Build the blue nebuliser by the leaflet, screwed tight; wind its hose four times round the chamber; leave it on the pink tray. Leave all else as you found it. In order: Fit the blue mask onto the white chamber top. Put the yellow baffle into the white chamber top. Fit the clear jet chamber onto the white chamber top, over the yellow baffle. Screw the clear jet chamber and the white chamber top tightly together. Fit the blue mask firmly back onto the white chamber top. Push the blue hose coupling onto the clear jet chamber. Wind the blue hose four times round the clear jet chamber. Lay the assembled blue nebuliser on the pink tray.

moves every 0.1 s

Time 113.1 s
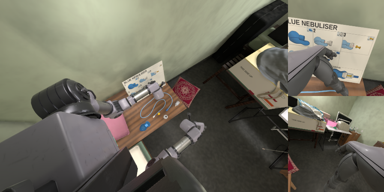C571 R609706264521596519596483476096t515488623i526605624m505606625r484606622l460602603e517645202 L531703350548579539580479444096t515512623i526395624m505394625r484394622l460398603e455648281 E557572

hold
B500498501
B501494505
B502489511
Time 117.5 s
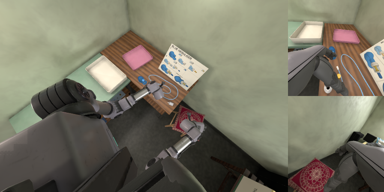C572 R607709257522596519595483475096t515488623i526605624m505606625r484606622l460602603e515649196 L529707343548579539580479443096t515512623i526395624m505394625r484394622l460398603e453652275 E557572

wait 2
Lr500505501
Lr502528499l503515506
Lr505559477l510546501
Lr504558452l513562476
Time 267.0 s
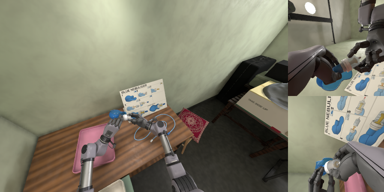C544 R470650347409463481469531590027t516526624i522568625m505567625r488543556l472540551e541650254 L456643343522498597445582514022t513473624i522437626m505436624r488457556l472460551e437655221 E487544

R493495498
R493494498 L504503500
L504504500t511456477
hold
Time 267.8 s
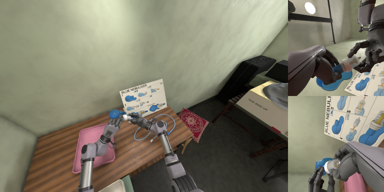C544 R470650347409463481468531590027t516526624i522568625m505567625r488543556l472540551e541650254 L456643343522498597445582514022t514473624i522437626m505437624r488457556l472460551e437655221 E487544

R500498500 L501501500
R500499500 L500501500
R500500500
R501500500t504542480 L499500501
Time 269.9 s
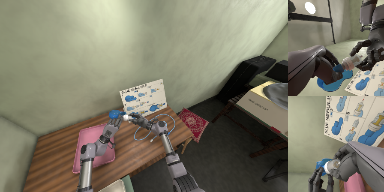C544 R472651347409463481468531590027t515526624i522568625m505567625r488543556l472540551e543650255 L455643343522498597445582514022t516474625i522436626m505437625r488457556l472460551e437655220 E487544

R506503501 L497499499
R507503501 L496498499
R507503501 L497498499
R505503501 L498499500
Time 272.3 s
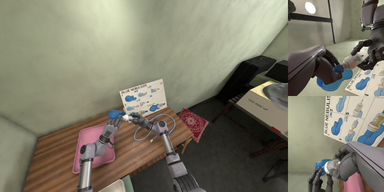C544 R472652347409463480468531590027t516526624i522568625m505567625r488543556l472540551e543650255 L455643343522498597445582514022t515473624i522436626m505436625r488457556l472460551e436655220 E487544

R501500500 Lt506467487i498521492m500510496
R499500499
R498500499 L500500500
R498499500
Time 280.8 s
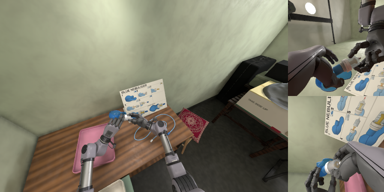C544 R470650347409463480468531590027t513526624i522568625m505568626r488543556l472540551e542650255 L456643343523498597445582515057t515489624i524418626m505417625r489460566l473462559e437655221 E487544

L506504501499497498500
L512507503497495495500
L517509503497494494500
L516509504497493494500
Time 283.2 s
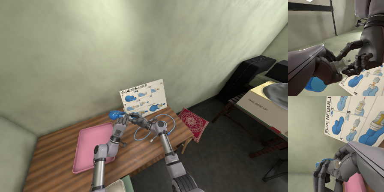C544 R470650347409463481468531590027t513526624i522568625m505568626r488543556l472540551e542650255 L464649348509502600454589502031t515475625i522431626m505429625r489460566l473462559e449656221 E487544

Lt503476492i498518495m500515495r500500497l500500498
Lt504467486i498524492m500520493l500500497
Lt503470489i498520494m500515495r500500497
Lt504467487i498520493m500515494r500500497l500500498
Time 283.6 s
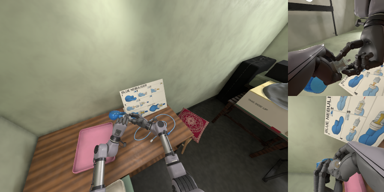C544 R470650347409463481468531590027t513526624i522568625m505568625r488543556l472540551e542650255 L464648348509502600454589503024t515473624i522435625m505434624r489459562l473462556e449656221 E487544

Ll500500498
Lr500499497l500500498
Rt506533487i499483495m500483493 Lt504468487l500499498
Rt502512497i500494499m500494498
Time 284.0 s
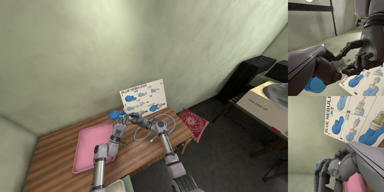C544 R470650347409463480468531589027t514526624i522568625m505568625r488543556l472540551e542650255 L464648348509502600454589503024t515473623i522434625m505433624r488458559l473462554e449656222 E487544

Rt499500500i500501500m500501500 Lr500499497l500499498
Rt499500500
Rt499500500i500501500m500501500
Ri500501500m500501500 Lt503472490i499518494m500513495l500499499
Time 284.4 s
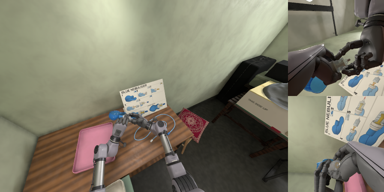C544 R470650347409463480468531590032t513522624i522569625m505570626r488543556l472540551e542650255 L464649348509502600454589502023t515472623i522434625m505434624r488457556l473461552e449656221 E487544

Rt500499499i500503500m500503500 Lt502480494i499515496m500510497r500499499l500499499
Rt501495499i501507500m500507500r500499503l500499502 Lm500510496l500499499
Rt502491499i501510500m500509499r500498506l501498505
Rt502493500m500506499r500498507l501497505 Lt503478493
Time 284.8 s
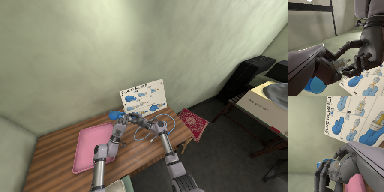C544 R470650347409463480468531590047t514516623i523578625m505578625r488541560l473539554e542650255 L464649348509502600454589502024t515473624i522435626m505434624r488456555l472460551e449656221 E487544

Rt501497501i500504500m500502500r500499505l500498505
Rt501500501i500500501r500499504l500499504
R503501500i500499500l500500503
R516507503501500499500
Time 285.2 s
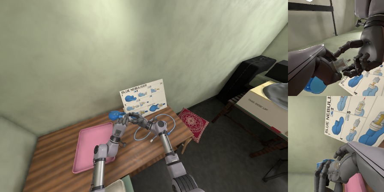C544 R471651347409463480468531590049t515515624i523579625m505579625r489540565l473537559e542650255 L464649348509502600454589502024t515473624i522435626m505434624r488456555l472460551e449656221 E487544

R531513505502499498500t500502500i500498500m500498500
R540512505505499495500t500505500i500495500m500495500
R540507504509498490500t500505500m500495500
R536501501514497485500t500505500i500495500m500495500
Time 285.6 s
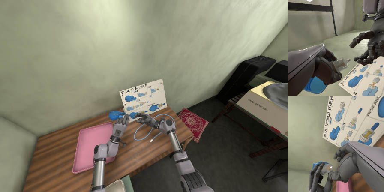C544 R486655349406474476469526592040t515519624i523574625m505574625r489540566l473537559e552650257 L464649348510502600454589502024t515473624i522435626m505434624r488456555l472460551e449656221 E487544

R534497499518496481500t500504500i500496500m500496500 L501498503500501500500
R536495498521495477500i500498500m500498500 L509487516500506504500
R538496498522494475500t501517496i499492498m500491497r500501499l500500499 L518475530500512509500
R540499500521494474500t500502500i500499500m500499500r500500501l500500501 L522466539499515512500t503477492i499515495m500511496
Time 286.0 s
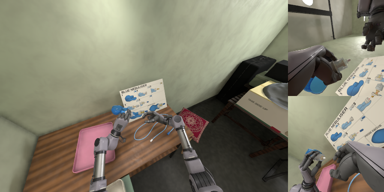C544 R501655347407514467468509594023t515529623i522568624m505567624r489540565l473537559e563649258 L469642356520503598448585508024t515473624i522435626m505434624r488456555l472460551e448653229 E487544

R541501500521494474500r500500501l500500501 L522465540496516513500t503473490i499517494m500512495
R544504499520493473500 L521464538494515514500t504470488i499519493m500514494
R547506499519493473500 L520465534493514515500t504468487m500514494
R550506501517493473500m500501500 L513476522495508510500t504469488
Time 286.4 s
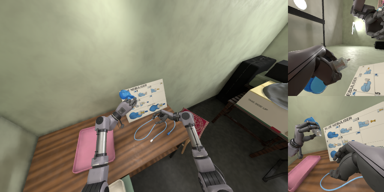C544 R521659347423556470461496592031t515524624i523570625m505570625r489540566l473537560e573647259 L479628370538515591434574515022t515472623i522435625m505434624r488456555l472460551e448638249 E487544

R551507501516493472500t500499500 L504491508498503504500m500514494
R553509499516493471500
R555509499515493471500 Lt503476492i499515495m500511496
R554510501513493472500 Lt502480494i499513496m500509497
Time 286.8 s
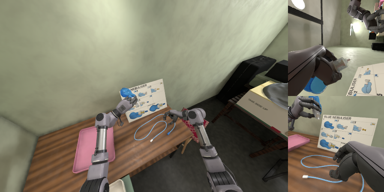C544 R544663348455587480450495587032t515523624i523570625m505570625r489540566l473537560e582644259 L479628371539517591434573515023t515472623i522435625m505434624r488456555l472460551e448635252 E487544

R552513501512493474500
R540520500509495479500 Lt502479493m500510496
R527527499506497485500
R514534499503498492500
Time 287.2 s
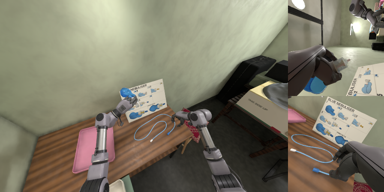C544 R560672348481597488444499583032t515523624i523570625m505570625r489540566l473537560e586644257 L479628371539517591434573515023t515473623i522435625m505434624r488456555l472460551e448635252 E487544

R506535500501499497500
R502525500500500499500
R500510500
hold
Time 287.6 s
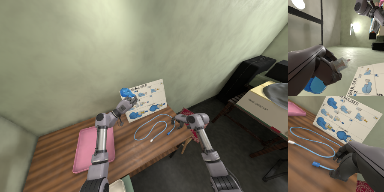C544 R561681348482598488444500583032t515523624i523570625m505570625r489540566l473537560e585646255 L479628371539517591434573515023t515473623i522435625m505434624r488456555l472460551e448636252 E487544

hold
hold
hold
R493510496500498500500
R487519493500495500500
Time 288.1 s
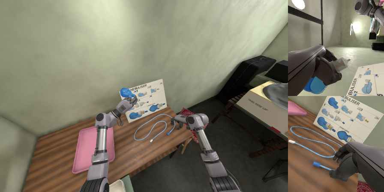C544 R559683347483598488442500582032t515523624i523570625m505570625r489540566l473537560e584647254 L479628371539516591434573515023t515473623i522435625m505434624r488456555l472460551e448636252 E487544

R484524491500494500500
R486522492500495500500
R490520493500496500500
R492518495
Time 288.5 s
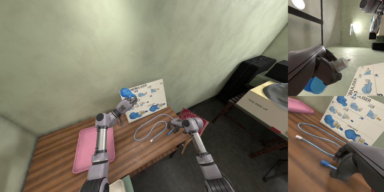C544 R554692344484598487437500577032t515523624i523570625m505570625r489540566l473537560e579649252 L479628371539517591434573515023t515473623i522435625m505434624r488456555l472460551e448636252 E487544

R495515497500499500500
R496513498
R498507498
R500506497
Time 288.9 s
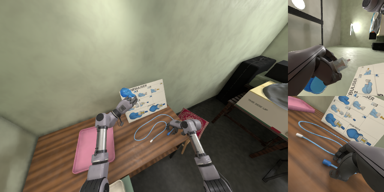C544 R553695344484598488436499577031t515523624i523570625m505568624r489540566l473537560e577650252 L479628371539516591434573515023t515473623i522435625m505434624r488456555l472460551e448636251 E487544

Rt500504500i500497500m500500502
Rt500505500i500495500m500498502
hold
Rt500505500i500495500m500497501
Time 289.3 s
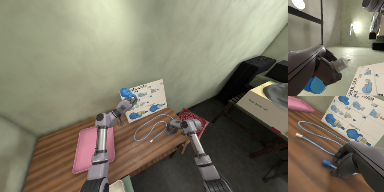C544 R553695344483598488436499577023t515528624i522566625m505566624r489540566l473537560e577650252 L479628371539516591434573515023t515473623i522435625m505434624r488456555l472460551e448636251 E487544

Rt500504500i500495500m500497501
Rt500504500i500495500
Rt500504500i500495500
Rt500504500i500495500m500497501
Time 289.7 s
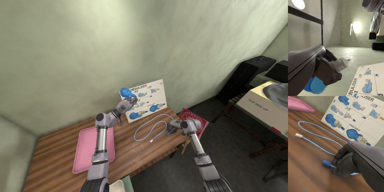C544 R553695344483598488436498577015t515532624i522559625m505565624r489540566l473537560e577650251 L479628371539516591434573515023t515473623i522435625m505434624r488456555l472460551e448636251 E487544

Rt500504500i500495500m500497501
Rt500505500i500495500m500497501
Rt500505500i499495500m500497501
Rt500505500i499494500m500497501
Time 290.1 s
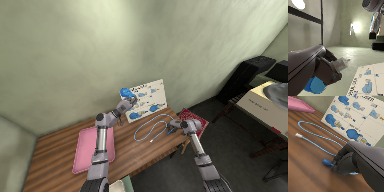C544 R552695344483598488436498577008t515536625i521554626m505564624r489540566l473537560e577650251 L479628371539516591434573515023t515473623i522435625m505434624r488456555l472460551e448636251 E487544

Rt500506500i499494499m500497501
Rt500507499i499493498m500496501
Rt500509499
Rt500504499i500496499m500496501
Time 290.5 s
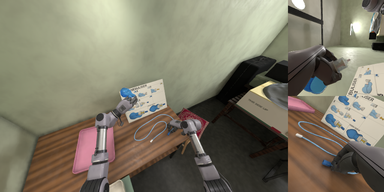C544 R553695344483598488436498577004t515538626i521553626m505561625r489540566l473537560e577650252 L479628371539516591434573515023t515473623i522435625m505434624r488456555l472460551e448636251 E487544

Rm500496501
Rm500496501
Rm500496501
Rm500496500
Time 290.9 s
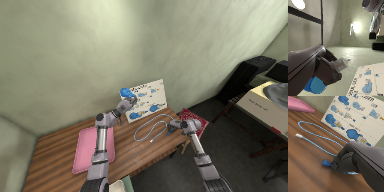C544 R552695344483598488436498577002t515537626i521552626m505556625r489540566l473537560e577650252 L479628371539516591434573515023t515473623i522435625m505434624r488456555l472460551e448636251 E487544

Rm500496500
Rm500496501
hold
Rm500496501
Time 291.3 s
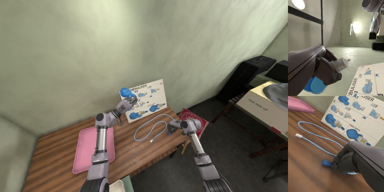C544 R552695344483598488436498577000t515537626i521552626m505553625r489540566l473537560e577650252 L479627371539516591434573515023t515473623i522435625m505434624r488456555l472460551e448636251 E487544

Rm500496500
Rm500495500
Rm500495500
hold
